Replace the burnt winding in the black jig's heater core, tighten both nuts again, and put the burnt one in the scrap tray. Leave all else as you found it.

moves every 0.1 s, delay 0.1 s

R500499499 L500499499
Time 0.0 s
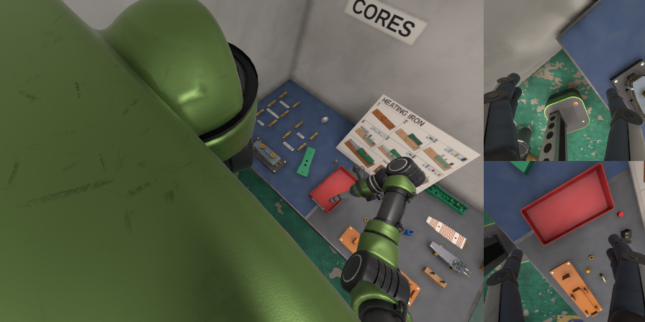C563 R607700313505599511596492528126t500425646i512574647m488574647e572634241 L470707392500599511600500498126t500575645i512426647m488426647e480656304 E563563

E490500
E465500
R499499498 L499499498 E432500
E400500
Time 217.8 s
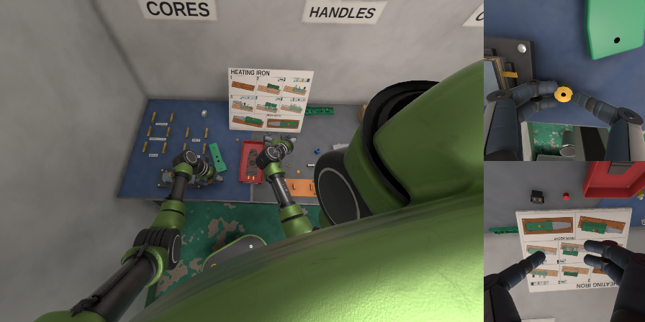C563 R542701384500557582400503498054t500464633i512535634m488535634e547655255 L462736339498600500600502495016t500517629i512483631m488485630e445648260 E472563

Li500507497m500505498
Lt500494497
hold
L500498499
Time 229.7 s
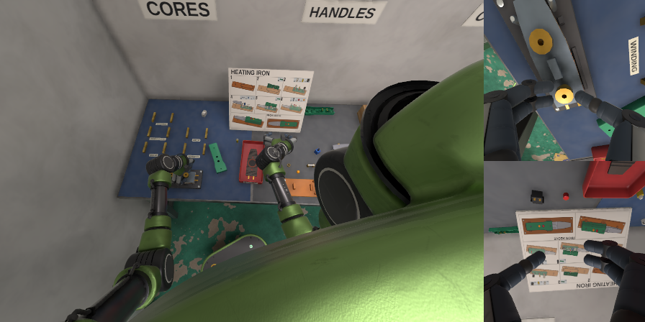C563 R542701384500557582400503498054t500464633i512535634m488535634e547655256 L435726345499600497540503592028t500523630i512478631m488478630e441653246 E472563

hold
hold
hold
hold
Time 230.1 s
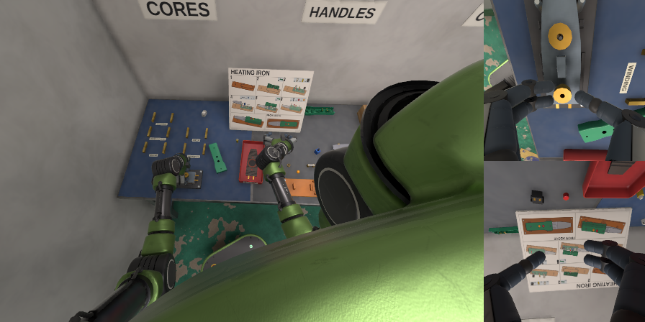C563 R542701384500557582400503498054t500464633i512535634m488535634e547655256 L435726345500600499516501599028t500523630i512478631m488478630e442654244 E472563

hold
hold
L500500498
L500500497
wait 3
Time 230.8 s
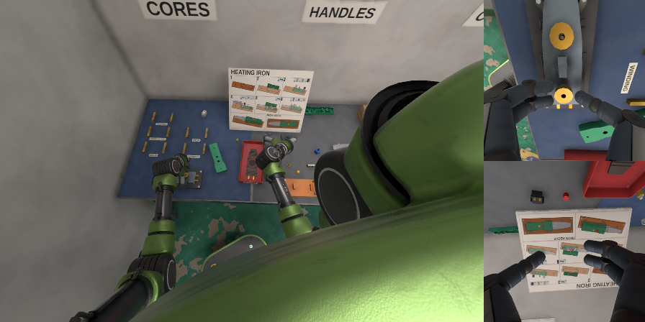C563 R542701384500557582400503498054t500464633i512535634m488535634e547655256 L435726345500600499516501599028t500523630i512478631m488478630e442654243 E472563

Lt500498500i500502500m500501500
L500499500500501500500t500495500i500505500m500505500
Lt500495500
L500499499500502500500t500495500i500505500m500505500
L500500498500504500500t500500499i500505500m500505500
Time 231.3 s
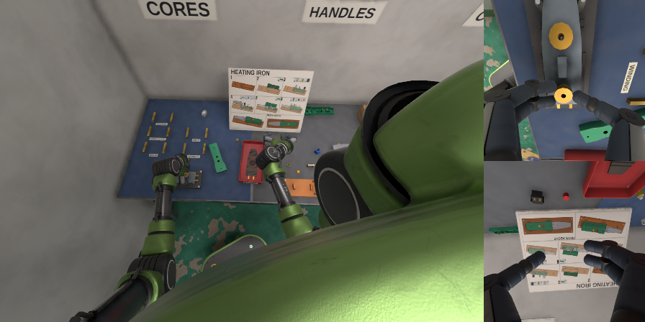C563 R542701384500557582400503498054t500464633i512535634m488535634e547655256 L435726345500600499517501599020t500519630i512482631m488482630e442654244 E472563

L500500498500509500500i500505500m500505500
L500500498500522500500i500502500m500499500
L500499499500538500500t500495498i500501499m500500499
L500499499500553500500t500492497i500502498m500502498
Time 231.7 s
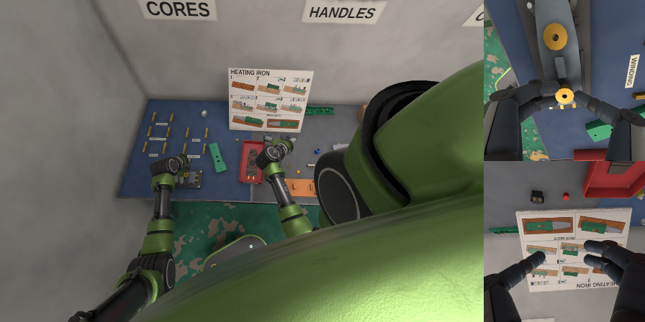C563 R542700384500557582400503498054t500464633i512535634m488535634e547655256 L435726345499600499532502595019t500520629i512485631m488484631e442654244 E472563

L500499500500563499500t500491497m500504498
L501499499500569499500i500503498m500504498
L500499499500571499500i500504498
L500499499500572499500t500493497m500505498
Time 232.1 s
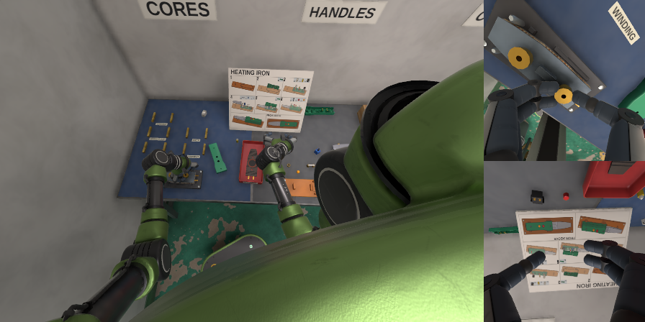C563 R542701384500557582400503498054t500464633i512535634m488535634e547655255 L435726344498600499587503549017t500518629i512484630m488484630e439651252 E472563

L500499499500571499500
L500499499500571499500
L500499499500571499500
L500499499499571500500
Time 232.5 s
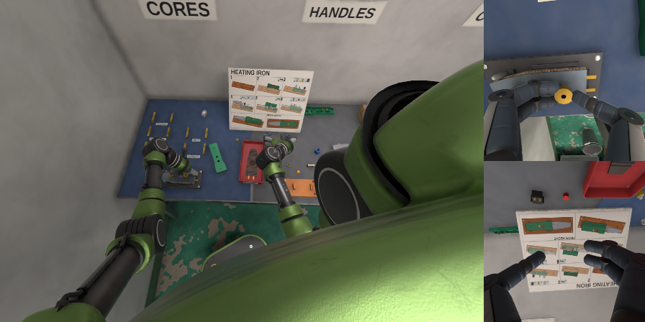C563 R542701384500557582400503498054t500464633i512535634m488535634e547655255 L435726345498600501595502469016t500518629i512485630m488484630e436644267 E472563

L500499499499571500500
L500498499499571500500
L500498499499572500500
L500499499500572501500
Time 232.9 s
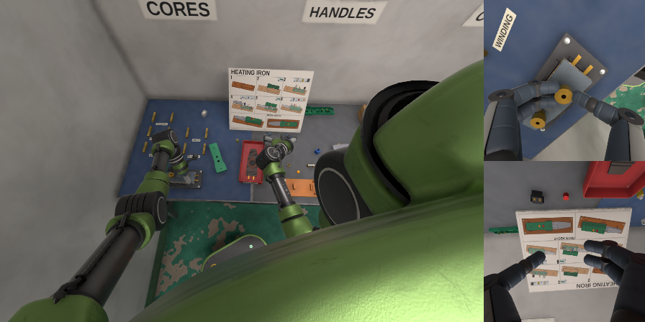C563 R542701384500557582400503498054t500464633i512535634m488535634e547655255 L435726344500600502541502409016t500518629i512485630m488484630e437634280 E472563

L500499500500572501500
L500499499500571501500
L500499499500571501500
L500499499500572502500
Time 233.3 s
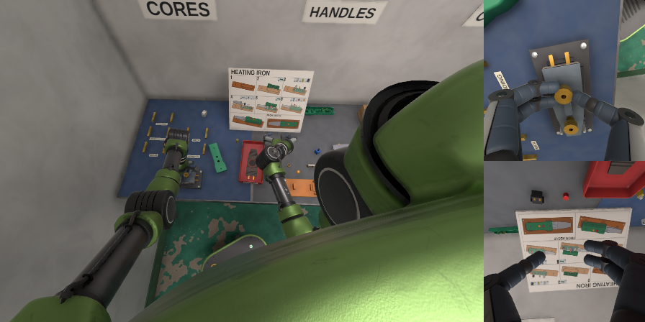C563 R542701384500557582400503498054t500464633i512535634m488535634e547655255 L435726344502600502460502408016t500518629i512485630m488484630e443634282 E472563

L500499500501572502500
L500499500501572502500
L500499499501572501500
L500499499501572501500
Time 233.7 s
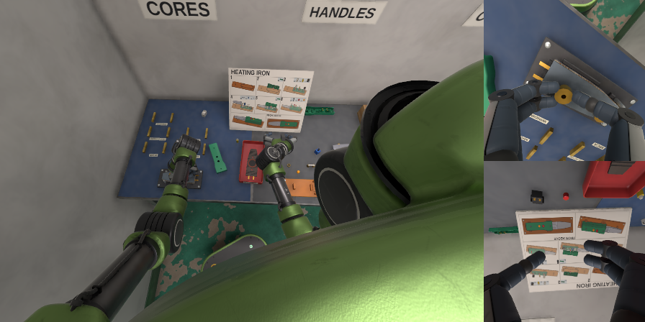C563 R542701384500557582400503498054t500464633i512535634m488535634e547655255 L435726344503600500406503467016t500518629i512485630m488484630e447643269 E472563

L500499499501572501500
L500499499502572501500
L500499499502571501500
L501499499503569501500
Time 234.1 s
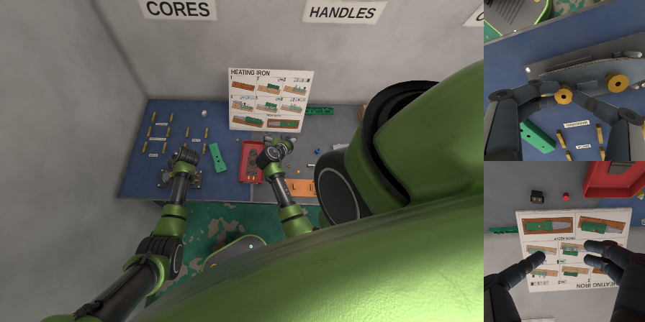C563 R542701384500557582400503498054t500464633i512535634m488535634e547655255 L435726344503600497413504548016t500518629i512485630m488484630e447650254 E472563

L501499499503565501500
L500499499503549500500
L500499499503528500500
hold
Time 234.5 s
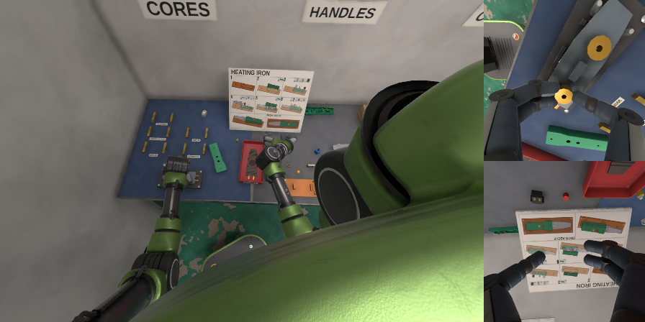C563 R542701384500557582400503498054t500464633i512535634m488535634e547655255 L435726344501600497463503593016t500518629i512485630m488484630e445653245 E472563

hold
L500499499501501500500
hold
hold
